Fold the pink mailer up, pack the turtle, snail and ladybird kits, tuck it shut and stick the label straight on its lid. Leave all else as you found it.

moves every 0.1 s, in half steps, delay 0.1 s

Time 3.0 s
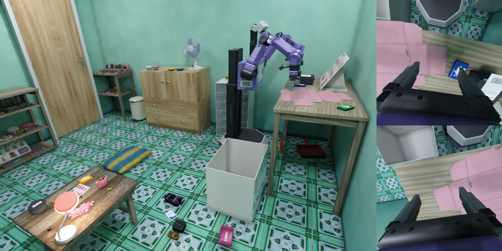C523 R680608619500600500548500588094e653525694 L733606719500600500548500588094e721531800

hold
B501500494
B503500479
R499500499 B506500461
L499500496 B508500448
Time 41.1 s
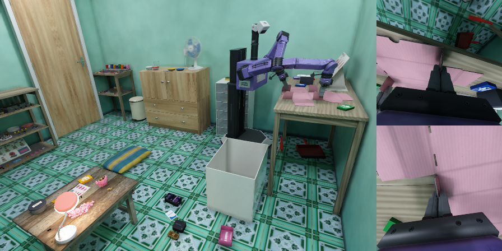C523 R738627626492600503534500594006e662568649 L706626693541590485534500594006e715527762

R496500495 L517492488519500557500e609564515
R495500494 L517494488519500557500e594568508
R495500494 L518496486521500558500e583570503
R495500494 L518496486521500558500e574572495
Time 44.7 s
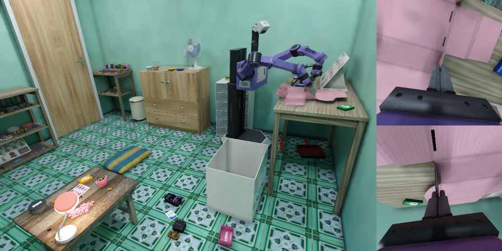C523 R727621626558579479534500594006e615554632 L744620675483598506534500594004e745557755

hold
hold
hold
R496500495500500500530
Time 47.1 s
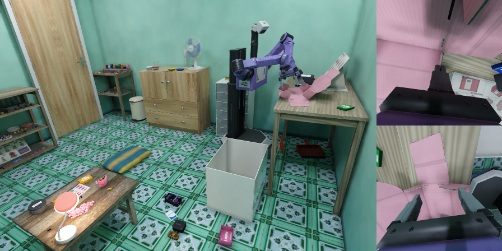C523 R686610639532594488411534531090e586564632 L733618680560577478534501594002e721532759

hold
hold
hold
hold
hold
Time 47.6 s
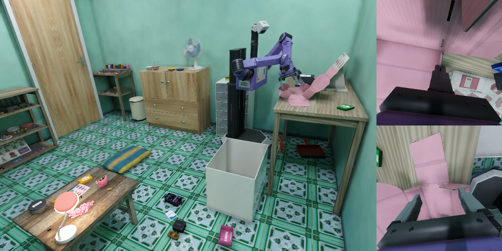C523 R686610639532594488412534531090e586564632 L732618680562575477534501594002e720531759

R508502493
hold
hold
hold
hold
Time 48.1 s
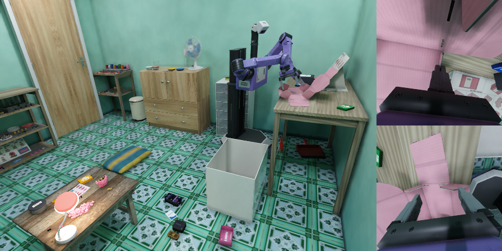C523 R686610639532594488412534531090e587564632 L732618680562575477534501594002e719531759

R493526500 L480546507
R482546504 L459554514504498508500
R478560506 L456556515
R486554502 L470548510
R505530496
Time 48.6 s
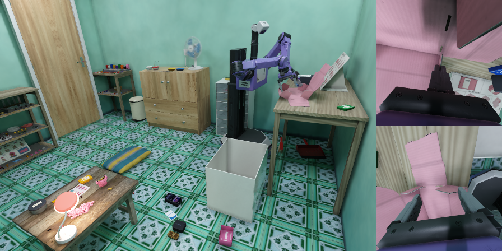C523 R684615640532594488412534531090e584567632 L728621682563574477534500594003e715530757

R522504491502500501494
R532488487
R536482485500500500495
R538484486502500504500
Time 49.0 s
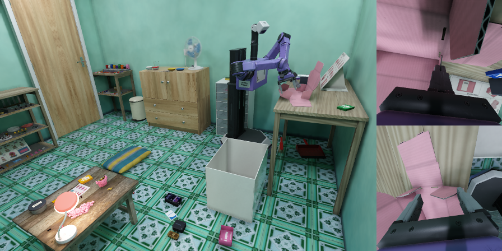C523 R685617639532594489411534532085e585567632 L726623683562575478533501594002e715530757

R541490486504500508496e548468496
R544498485506500515500
R545506484507500520495
R546512482508500523500
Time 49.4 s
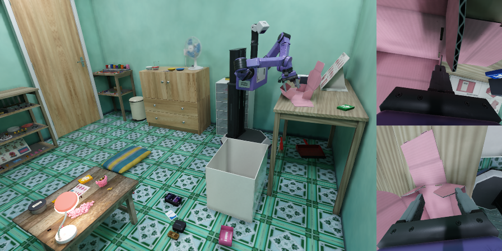C523 R690614638528596490410529532076e593561631 L726623683562575478533501594002e715530757

R546518482509500524495
R548526483511500526500
R545532484509500524494
R535536486507500520500
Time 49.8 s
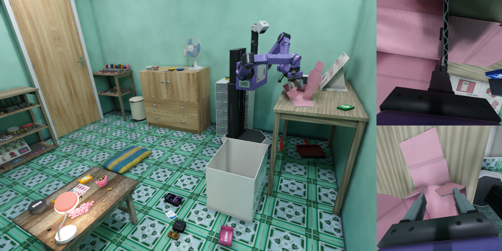C523 R697614636514599495407515533067e606554632 L726623683562575477533501594002e715530757

R526538489505500516495
R514540491505500514500
R509540492504500511500
R505538494
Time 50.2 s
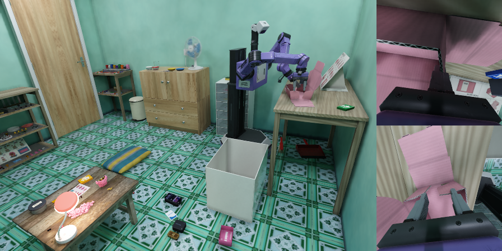C523 R701616635503600499406503533055e617552633 L726623683562575477533501594002e715530757

hold
hold
hold
hold
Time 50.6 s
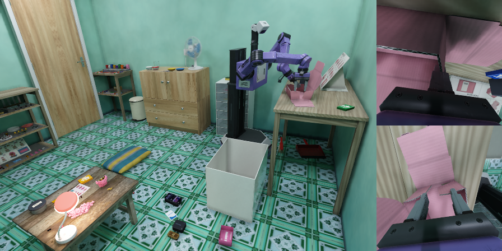C523 R703617635500600500406500533055e620552634 L726623683562575477533501594002e715530757

R499524494496500485500
R504514495493500472500
R510512493493500472500
R517512490497500480516
R522514487
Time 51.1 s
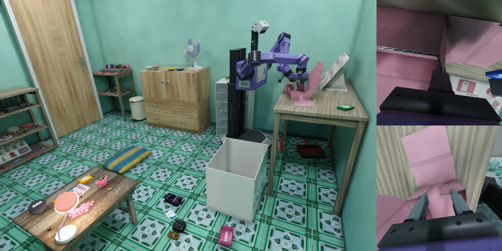C523 R703616634509600497406510533056e615553633 L726623683562575477533501594002e715530757

R521518488501500498524
R518522489501500506500
R512530491503502512500
R506532492505502516500e537506500
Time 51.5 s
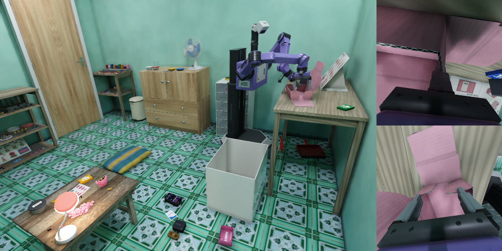C523 R706615633511599497406511533087e617553633 L726623683562575477533501594002e715530757

R502532494506500519500e537508500
R501530496505500514500
R501526496
hold
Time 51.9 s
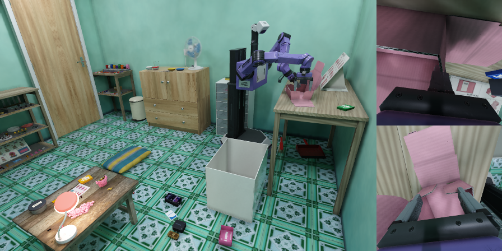C523 R706616633501600499406502533087e623552634 L726623683562575477533501594002e715530757

hold
hold
R502526494502500504500 L505512494507500508528
L501500498507500508532e520504507
L483472512506500512500
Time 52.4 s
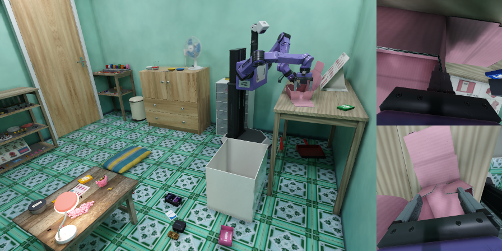C523 R706616633502600499406502533087e623553634 L726624683561576478533501594020e715530757

L468438536505500516490
L479440574510498530500e550480600
L508462606515496546490e590502630
L534484628520494560500e617528651
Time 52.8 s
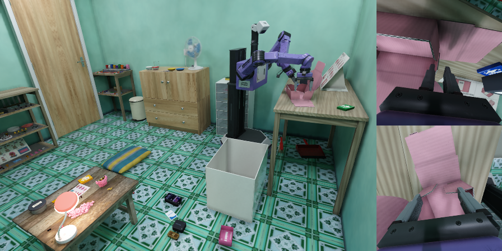C523 R707616633502600499406502533087e623552634 L722616690553583481533501594014e719528765

R500526500504500505490 L547496638522492567493e617552661
R498526499504496505500 L547502640524492568500e604568661
R495526496504492505482 L545514636523492565495e585580649
R495524494504488505500 L536546615519494554500e567580613
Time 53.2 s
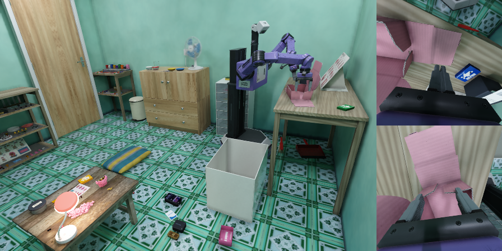C523 R707617633502600499406502533077e623553634 L728614709526596491529501596003e737534789

R493522492504486505500 L526578585513496540500e553574572
L516574549
hold
L502520507505500504500
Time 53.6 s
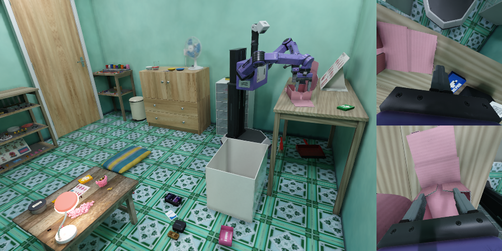C523 R706617632501600499404501527068e622553633 L733624725501600499527501596000e746545805

L502508501503500502500
hold
L502502497
L502518494
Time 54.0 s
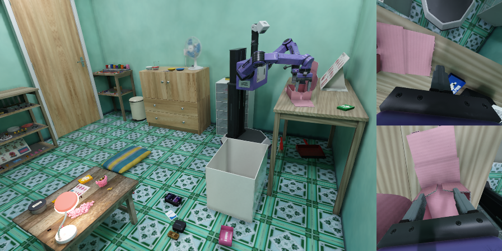C523 R706617632501600500404501526067e622554633 L733625726500600500527500596000e747546805

L500548487500498500500
L498566486e517516468
L500562487e517516470
L500542490e513514480
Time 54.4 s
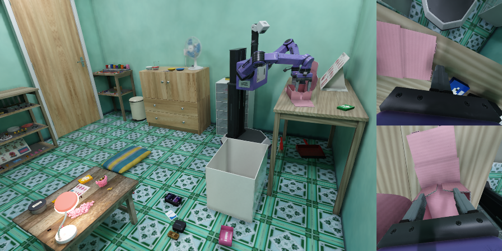C523 R706617632501600500404501526067e622554633 L733631724500600500526500597000e748547802

L500524490
L498512489
L499504484
R498522496 L499500484496500502500
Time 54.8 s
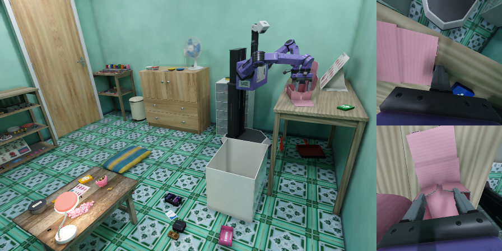C523 R706617632501600500404501526068e622554633 L732635724500600500526500597000e750549799

L500494487490500503500
L500484487478500506500
L500472487468500509500
L498462483462500511500
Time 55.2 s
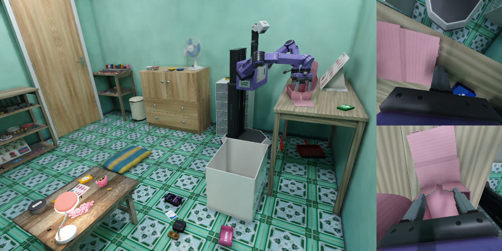C523 R706617632501600499404501526067e622554633 L732634723498600494526506596000e750549801

L497454478457500510500
L496454472459500512500e502552577
L494454465460500510500
L492458457463500510500
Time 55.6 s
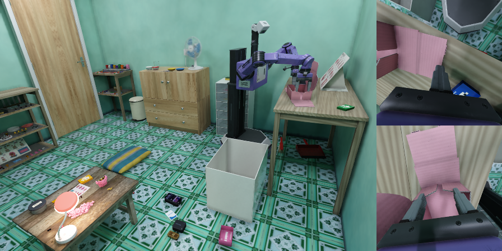C523 R706617632501600500404501526067e622554633 L731627719493596472525529592000e750556814

L489466452466500509500
L488476446470500510500
L486490442474500508500
L490512447480500507500
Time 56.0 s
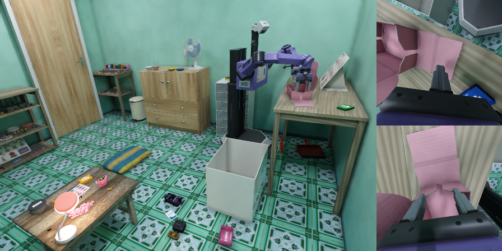C523 R706617632501600500404501526067e622554633 L729621712488588454523547585000e751561819

L493538460484500505500
L496558475486500505500
L497564488488500503500e514534498
L498550493488500503500e511536508
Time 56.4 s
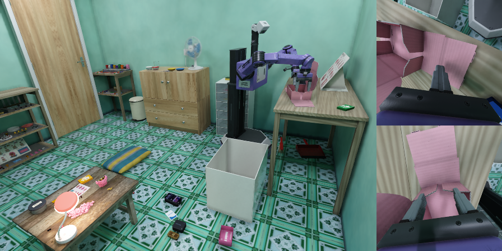C523 R706617632501600500404501526067e622554633 L728627706486583446521555580000e752562815

L500520493485500504500e504532518
L498486486482500504500
L496458475478500506500
L492444464478500506500
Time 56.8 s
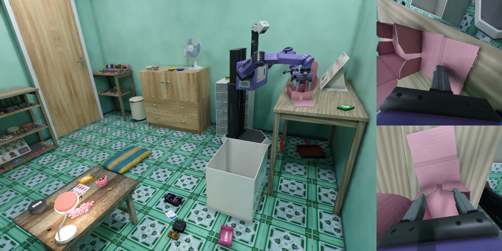C523 R706617632501600500404501526067e622554633 L728629705484578439520563575000e754567817

L490440453477500508500
L491452456481500506500
L494470468
hold
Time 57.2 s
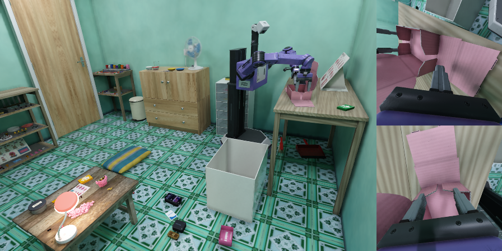C523 R706617632501600500404501526067e622554633 L726620699482570431518572567000e753566817

hold
L502500494
hold
L504502501503500500500
L510506527522500494500
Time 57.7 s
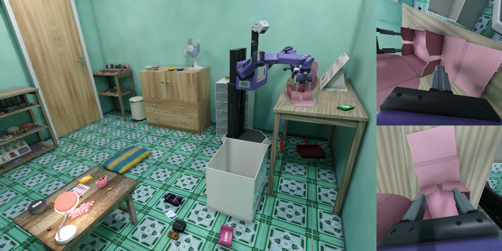C523 R706617632501600500404501526067e622554633 L726619698481568430518573566000e753565816

L519508557543500490500
L524510581561500486500e484464501
L526512592570500483500
L526520592573500483500
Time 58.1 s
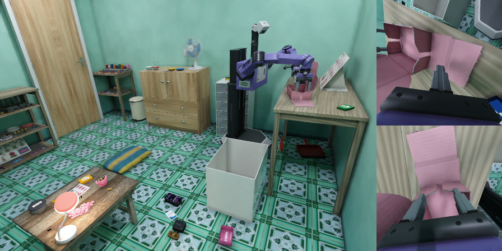C523 R706617632501600500404501526067e622554633 L728620707486583446521556580000e752562817

L525528586574500481500
L524540578574500481500
L521548566572500481500e487436415
L515538544552500487500
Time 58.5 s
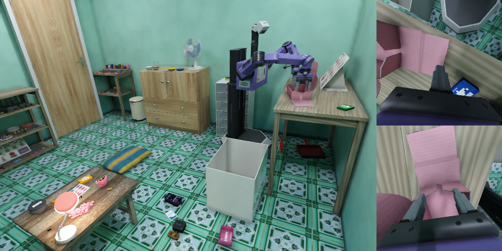C523 R706617632501600500404501526067e622554633 L732625720495598482525519595000e749553812

hold
hold
L503504502504500498500
hold
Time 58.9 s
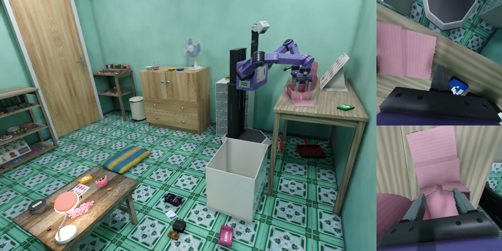C523 R706617632501600500404501526067e622554633 L733628725500600499525501597000e748548803

hold
L496524495503502500500
L492542491
L492548491
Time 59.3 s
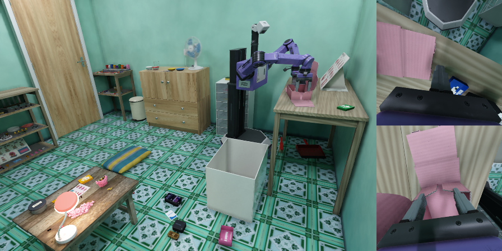C523 R706617632501600500404501526067e622554633 L733630725500600500526500597000e748547803

L496538492500502500500
L499522492
L498512489
L498508483e505504484
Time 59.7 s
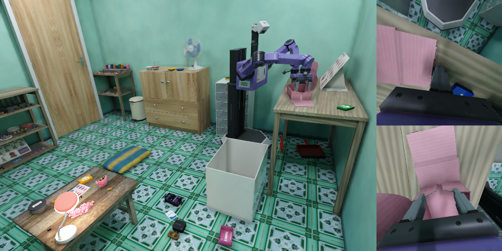C523 R706617632501600500404501526067e622554633 L732635724501600500527499596000e749548799

L496506479
L496500479493498502500
L498492483484498505500
L500480487472498507500
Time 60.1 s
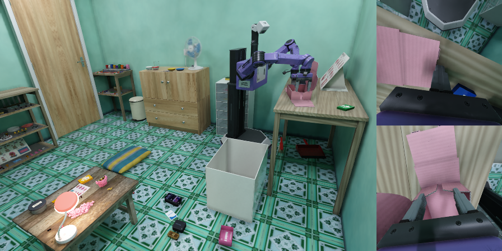C523 R706617632501600499404501526067e623554633 L731635723500600500527500596000e749548797

L501468486463500510500
L499458482459500512500
L496454475458500513500
L494454465459500512500e504550568
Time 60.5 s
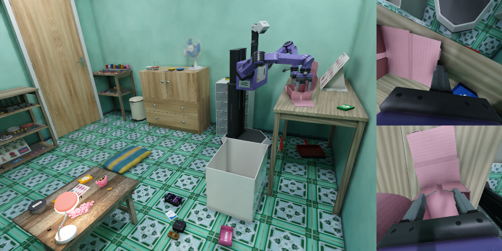C523 R706617632501600499404501526067e622554633 L731631721496599484526517595000e750553808

L491458456460500510500
L488464449463500510500
L488474443466502509500
L486484442471502508500
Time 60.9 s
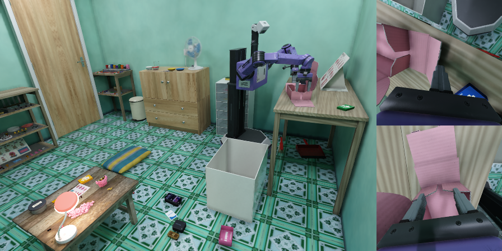C523 R706617632500600499404501526067e622554633 L729623715490591461524540588000e750559817

L488498443477502508500
L490522453481500506500
L494544468484500505500
L496558479485500506500
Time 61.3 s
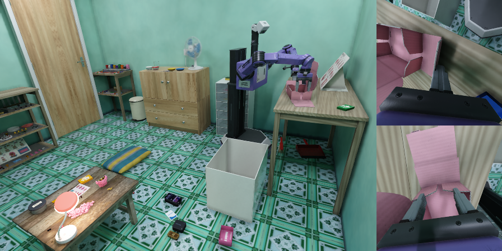C523 R706617632501600499404501526067e622554633 L727623708487585450523552582000e752561816

L498560489486500505500
L499536492486500505500
L498504489484500505500
L496472479481500506500e500522520
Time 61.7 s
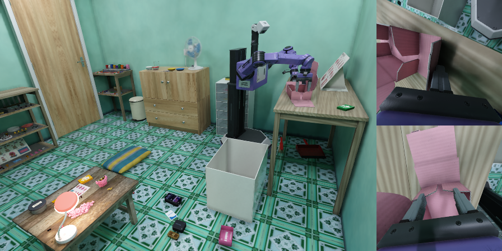C523 R706617632500600499404501526067e622554633 L727631706485581443521559578000e753565816

L494450468478500506500
L489442454477500508500
L487444448478500506500
L490460457484500505500
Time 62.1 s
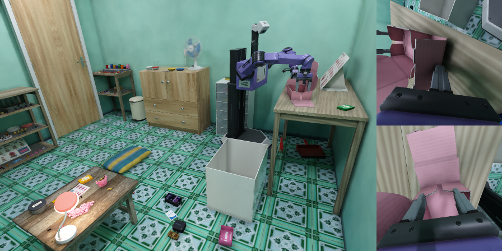C523 R706617632500600499404501526067e622554633 L725624702482573434519569570000e753567818

hold
L498492486
hold
hold
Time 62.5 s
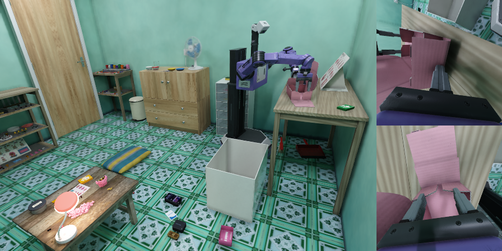C523 R706617632501600499403501526068e622554633 L724620698481569430518573566000e754566816

hold
L496484472499502502500
R497522498502500501495 L491466448497502500518
R497524498 L489462429500500500500
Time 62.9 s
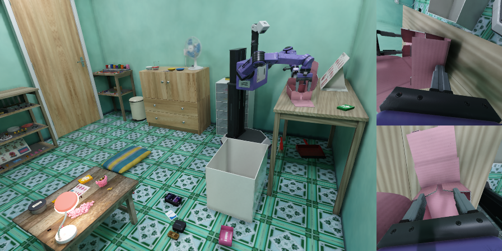C523 R706617632501600499403501526067e622554633 L724618697481568429518573566000e754565816

R500524497502500501493 L489470419507500498525e501450408
R500526497 L490486420518500496500e497448395
R500526497 L491498428526500492518e490450387
L492512444530500490500e484454398
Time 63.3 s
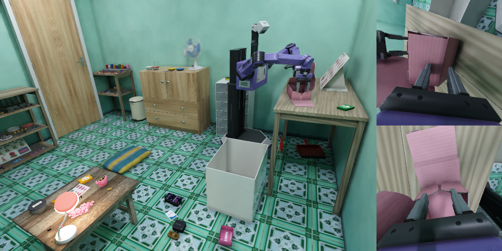C523 R706618632501600499404501526055e622554633 L722614685481572433519570569055e754558803

L494520461532498487503e480460410
L496526472531498486500e476464419
L498528479532498484503
L500526483532498481500
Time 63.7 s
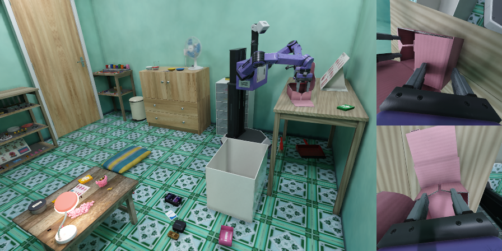C523 R706618632501600499404501526055e622554633 L721616679486582445523557579061e751551787

L503524490530498477496
L504522495529498474500
L504522498528498473496
L504522501528496473500e455472444
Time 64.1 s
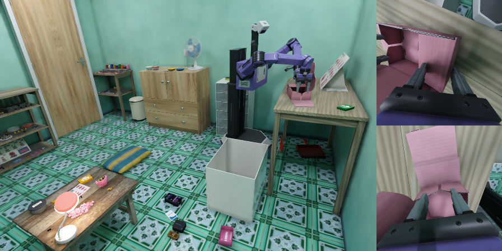C523 R706618632501600499404501526056e622554633 L721619678499592460528538588057e746545777

L504522501525496474494
L505522504525494474500
L505520504524494475494
L504518505520494473500
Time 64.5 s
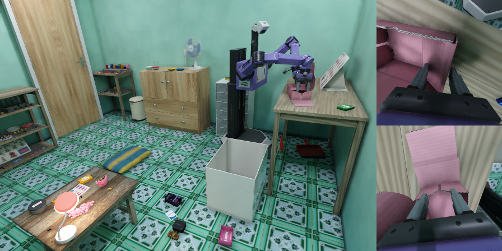C523 R706618632501600499404501526055e623554633 L721622679513595473530522593045e738540768

L505516506518494473493
L504516508517494470500
L505516506516494469490
L503526502513492462493e428486446
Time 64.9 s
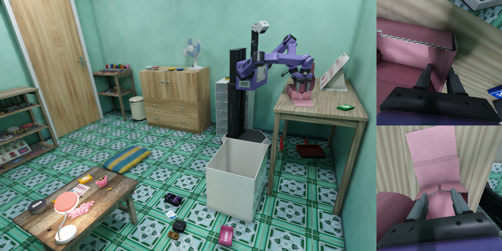C523 R706618632501600499404501526055e623554633 L721624680527595482529510595038e730536761

L503536500511492458509
L503536500505494466500
L505526504502498481489
L505514504
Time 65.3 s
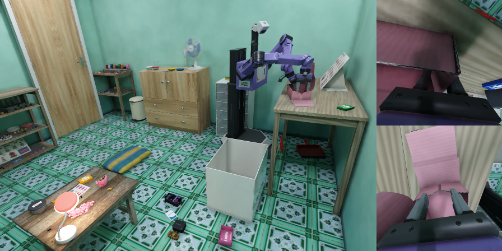C523 R706618632501600500404501526056e623554633 L721629681548587489526498597037e718534753

hold
L503504500500500500497
L504504501500500500485
L504504505499500502500
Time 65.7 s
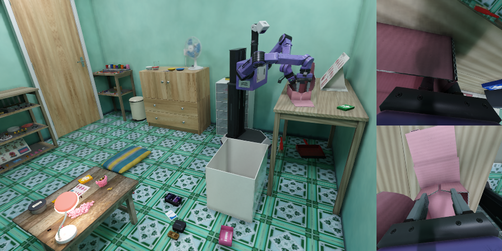C523 R706618632501600499404501526055e623554633 L721629681549586488526499597018e716534752

L504504505499502502493
L505504506499502502493
L505506506502502501494
R500526497 L505514506
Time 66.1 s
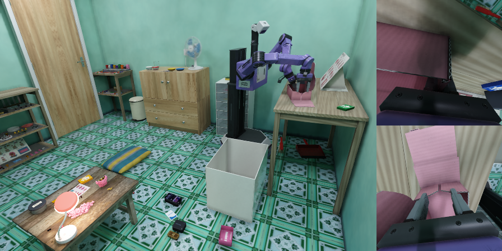C523 R706618632501600500403501526055e623554633 L721629682549586487526500597013e716533753

L505522506
L505524506
hold
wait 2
L507526508502502501507
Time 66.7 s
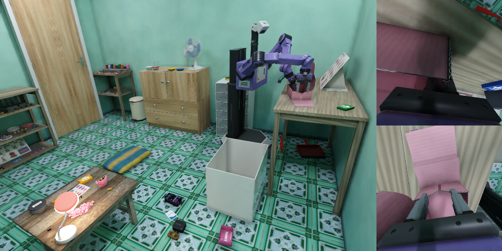C523 R706618632501600499403501526055e623554633 L721629682549586487526500597013e716533753

hold
L507530508502500501507
L507530508
L505530506
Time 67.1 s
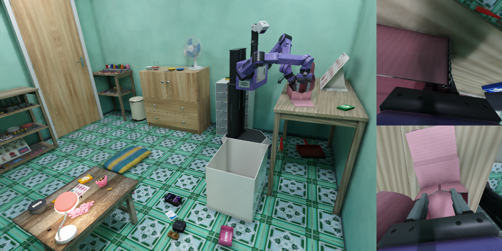C523 R706618632501600499403501526055e623554633 L721631682549586487526500597014e716533753

L506534505e506510489
L508532506501502498507
L508530506
L508528506
